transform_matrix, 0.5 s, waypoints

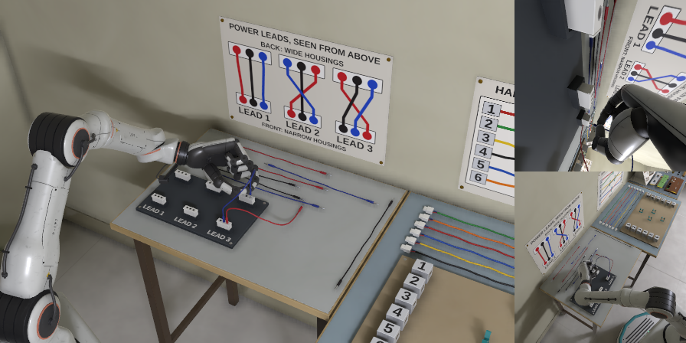R 707 94 844, 11 -92 -38, 99 12 0, 0, tips 24 56 155, 27 76 157, 9 64 89, -14 61 79, -31 59 72. Base. Camera -66 -1007 2030, 45 62 -64, 78 -62 -6
matrix: -0.041 0.993 0.109 0.707 0.376 0.117 -0.919 0.094 -0.926 0.004 -0.378 0.844; gripper: 0.000; thumb: 0.024 0.056 0.155; index: 0.027 0.076 0.157; middle: 0.009 0.064 0.089; ring: -0.014 0.061 0.079; little: -0.031 0.059 0.072
base: 0.000 0.000 0.000

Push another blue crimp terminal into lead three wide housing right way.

matrix: -0.042 0.993 0.109 0.707 0.376 0.116 -0.919 0.097 -0.926 0.002 -0.378 0.842; thumb: 0.029 0.079 0.142; index: 0.031 0.055 0.142; ring: -0.015 0.061 0.079
